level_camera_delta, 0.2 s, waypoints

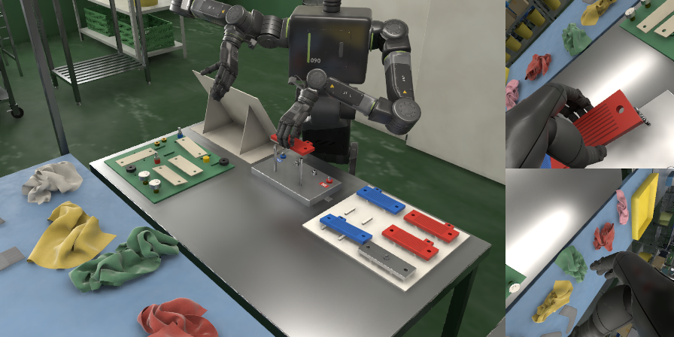R -143 566 1432, -76 64 -9, 42 39 -82, 96, tips 15 -12 123, 21 106 124, 4 106 125, -13 107 122, -28 104 102. L 113 784 1459, 0 100 0, 78 0 63, 50, tips 15 -15 124, 22 -80 125, 4 -80 125, -12 -80 122, -28 -75 109. Base. Camera 968, -1 52 85, 100 2 0

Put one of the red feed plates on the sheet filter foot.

R501500500500500500500t500500500r500500500l500500500 L488521506500500501485t501457485i499526494m500515497r500507499l500499500 B500500500
